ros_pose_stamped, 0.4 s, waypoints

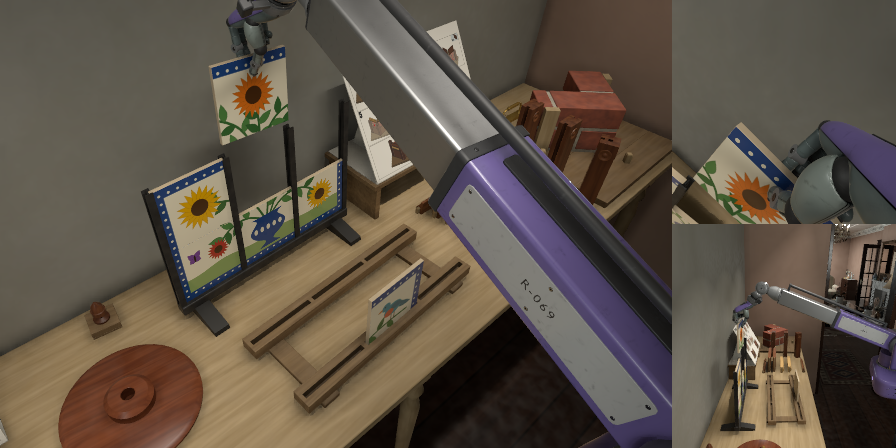R 866 175 503, 2 0 -100, 93 38 2, 3, tips 17 40 121, 23 60 122, 5 58 122, -8 29 70, -16 30 62. Base. Camera 30 384 904, 67 -30 -68, -41 -91 0
pose: {position: {x: 0.8656, y: 0.1751, z: 0.5032}, orientation: {x: 0.558, y: 0.830, z: 0.007, w: 0.010}}
gripper: {position: 0.0032}
thumb: {thumb_x: 0.0166, thumb_y: 0.0404, thumb_z: 0.1213}
index: {index_x: 0.0234, index_y: 0.0596, index_z: 0.1222}
middle: {middle_x: 0.0047, middle_y: 0.0577, middle_z: 0.1223}
ring: {ring_x: -0.0080, ring_y: 0.0288, ring_z: 0.0699}
little: {little_x: -0.0162, little_y: 0.0296, little_z: 0.0617}
base: {forward: 0.0000, left: 0.0000, turn_left: 0.000}

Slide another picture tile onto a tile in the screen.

pose: {position: {x: 0.8642, y: 0.1735, z: 0.4990}, orientation: {x: 0.543, y: 0.839, z: 0.017, w: 0.003}}
gripper: {position: 0.0000}
thumb: {thumb_x: 0.0192, thumb_y: 0.0651, thumb_z: 0.1081}
index: {index_x: 0.0214, index_y: 0.0496, index_z: 0.1192}
middle: {middle_x: 0.0049, middle_y: 0.0439, middle_z: 0.1151}
ring: {ring_x: -0.0083, ring_y: 0.0289, ring_z: 0.0669}
little: {little_x: -0.0156, little_y: 0.0297, little_z: 0.0635}
base: {forward: 0.0000, left: 0.0001, turn_left: 0.000}
